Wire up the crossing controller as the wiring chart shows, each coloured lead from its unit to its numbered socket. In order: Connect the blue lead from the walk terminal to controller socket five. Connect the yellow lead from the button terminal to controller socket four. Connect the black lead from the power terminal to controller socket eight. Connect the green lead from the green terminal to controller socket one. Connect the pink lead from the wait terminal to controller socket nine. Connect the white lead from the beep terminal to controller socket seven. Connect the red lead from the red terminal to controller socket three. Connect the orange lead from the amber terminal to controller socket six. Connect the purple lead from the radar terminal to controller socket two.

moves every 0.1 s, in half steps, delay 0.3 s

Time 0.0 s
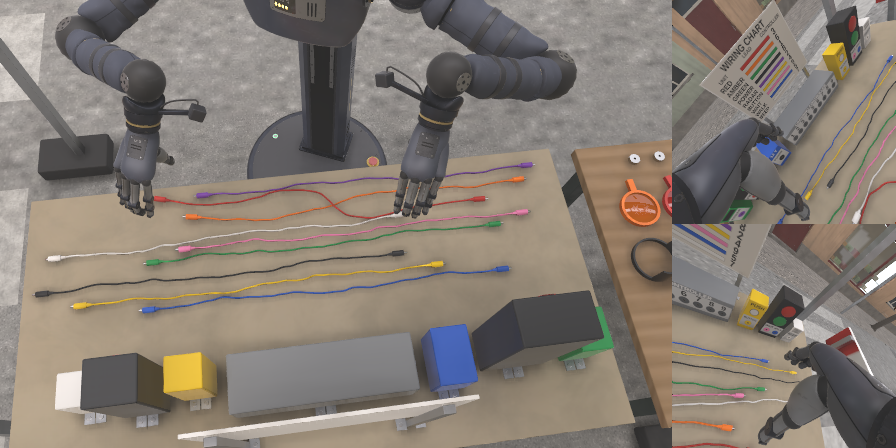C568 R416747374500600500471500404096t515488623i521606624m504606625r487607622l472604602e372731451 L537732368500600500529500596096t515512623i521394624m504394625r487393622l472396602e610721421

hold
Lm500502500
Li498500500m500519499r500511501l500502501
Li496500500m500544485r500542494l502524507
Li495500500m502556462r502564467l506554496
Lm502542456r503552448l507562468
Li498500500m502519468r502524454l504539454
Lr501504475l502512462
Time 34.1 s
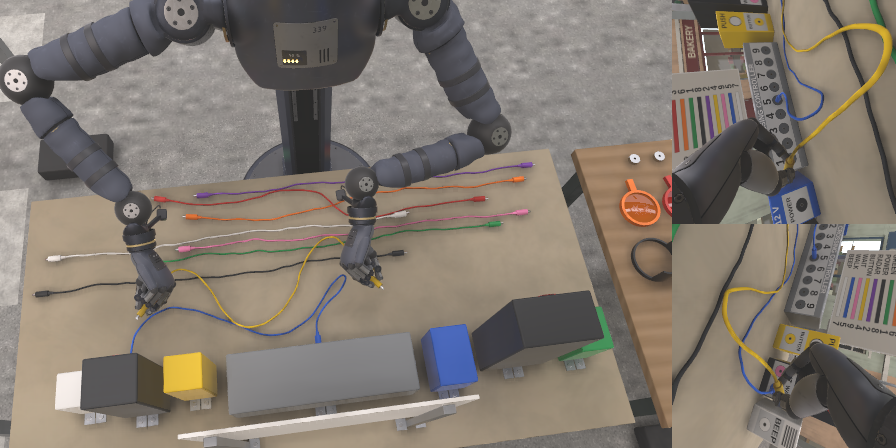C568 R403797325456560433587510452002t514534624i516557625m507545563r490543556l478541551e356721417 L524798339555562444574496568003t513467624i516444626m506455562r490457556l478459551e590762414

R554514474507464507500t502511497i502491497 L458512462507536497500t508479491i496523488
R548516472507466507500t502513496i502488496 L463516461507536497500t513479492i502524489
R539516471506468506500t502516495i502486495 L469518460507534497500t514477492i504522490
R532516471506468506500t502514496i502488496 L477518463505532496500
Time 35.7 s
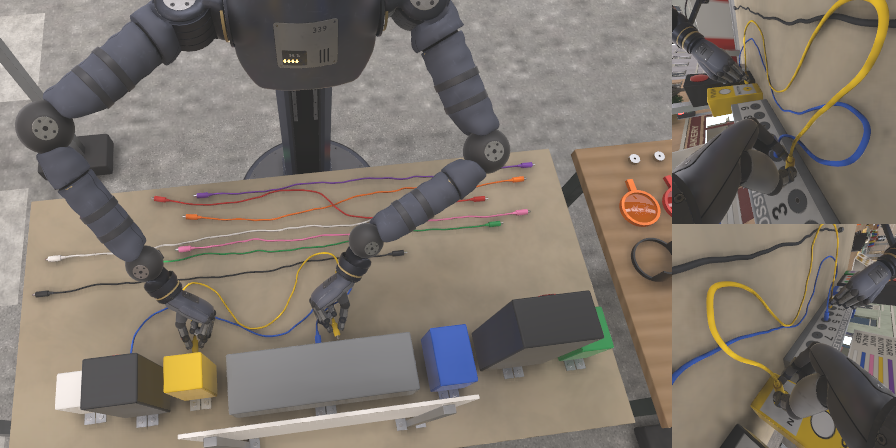C568 R427807308490565425597524508002t514534624i517558625m507545563r490543556l478541551e374714386 L504807316519566427598486513003t516467624i516443626m506455562r490457556l478458550e582748394

R504498483507504500500 L503498485t499488496
R502498487 L503500488500504500500
R501498488500500500500 L502500489
R499500490 L501498488
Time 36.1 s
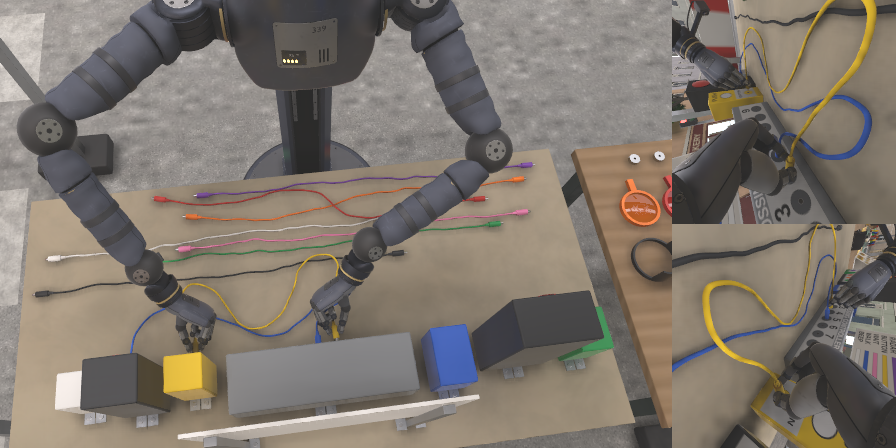C568 R428807306490568427597524508002t514534624i517558625m507545563r490543556l478541551e377711383 L504806314514565426599486506003t516467624i516443626m506455562r490457556l478458550e583745393

R501500491 L502500489t501487496i502513495
R501502488t502512496i501489496 L504502486t501484495i503515494
R501502488t502514495i502487495 Lt501482494i503517493
Rt502517494i502484494 Lt500480493i503519492
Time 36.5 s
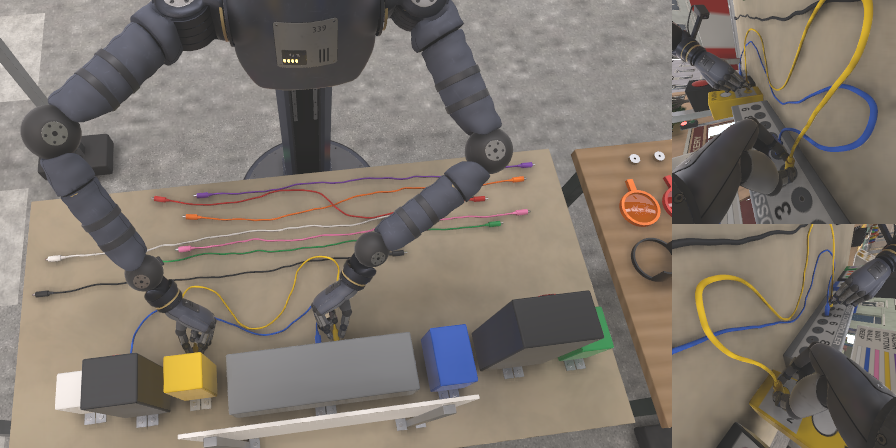C568 R428807304489568428597524508002t514534624i517558625m507545563r490543556l478541551e379710381 L504806312513566426599486505003t515467624i516443626m506455562r490457556l478458550e582743391

Rt502519493i503482493 Lt500477492i502521491
Rt502521492i503480492 Lt501475490i503523489
Rt502523490i503478490
R501502491 L502502489
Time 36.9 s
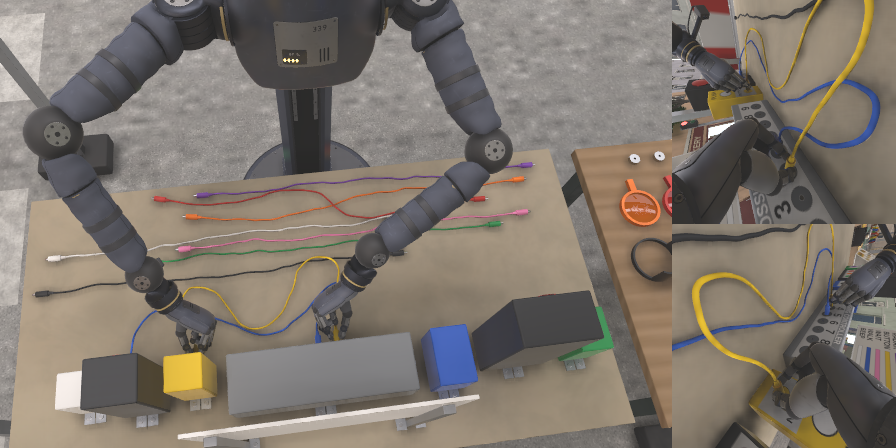C568 R428807303489568428597524508002t515534624i517557625m507545563r490543556l478541551e380710380 L504806312513566426599486505002t515467624i518444626m506455562r490457556l478458550e581743391

R503504488 L504502483
R504502483t504522492 L505502482
R502502482 L506502480
R502502482
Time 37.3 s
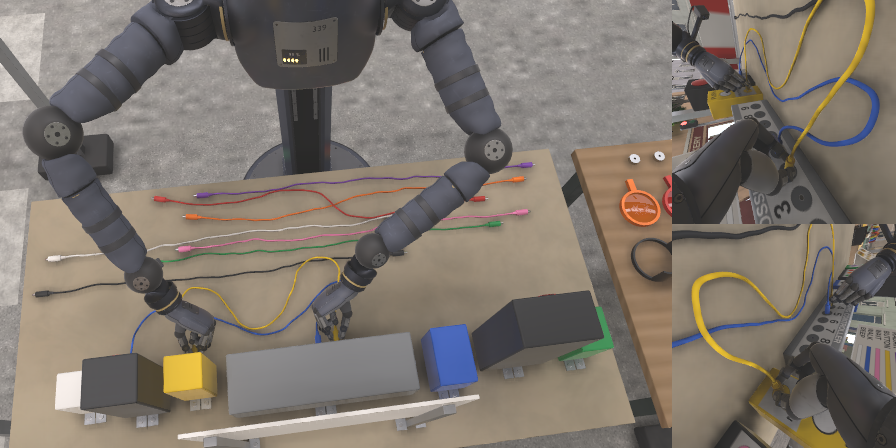C568 R428807303489568428597524508001t514535623i520557626m507545563r490543556l478541551e380710380 L504806312513566426599486505002t515466624i516444626m506455562r490457556l478458550e581743391

hold
Lt500477491
hold
hold
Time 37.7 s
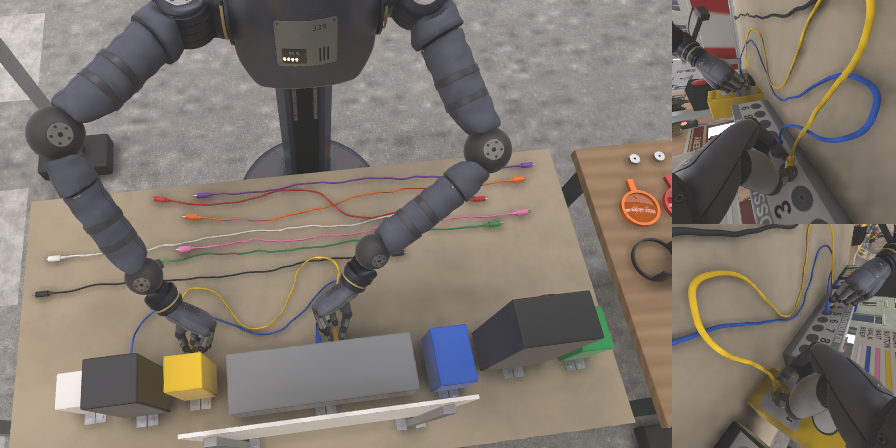C568 R428807302489568428597524508001t515534624i519556625m507545563r490543556l478541551e381710379 L504806311513566426599486505001t516466624i516444626m506455562r490457556l478458550e581742390

R501502491 L502502489
R501500496t502518494i500483493 L501500496t499482494i503519493
R499502497t501506498i500495498 L501500496t500494498i501506498
Rt501499500i501501500 Lt500501500i500499500
R501500496t501498500i501502500 Lt501502500i500498500
